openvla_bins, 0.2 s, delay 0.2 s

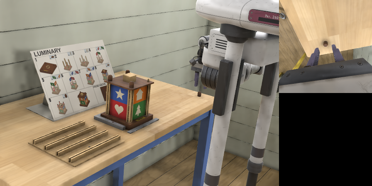R 315 -40 2014, -7 94 33, -80 -25 55, 42. Base. Camera 1509, 7 -94 -33

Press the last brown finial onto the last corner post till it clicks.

127 140 133 128 128 128 97 128 128 128
